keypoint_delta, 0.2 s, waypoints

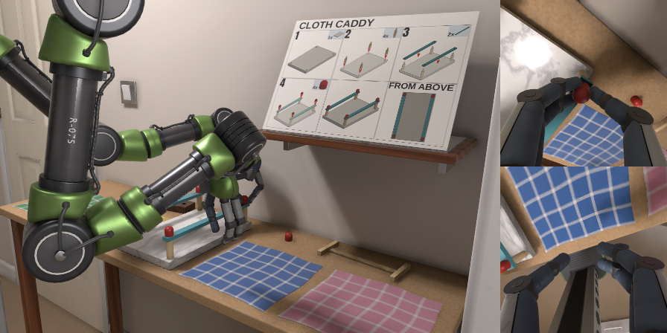R -57 355 852, 2 99 13, 61 9 -79, 34, tips 0 -26 146, 12 25 147, -12 25 147. L -12 403 1216, 0 100 1, 99 0 -12, 8, tips 0 13 144, 12 -11 145, -12 -13 145. Base. Camera 501, 0 24 97, 100 -1 0

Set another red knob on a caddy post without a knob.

R500500500498500504503500497t500500500i500500500m500500500 L498501500492500500508500498t500477488i500517492m500522489 B500500500
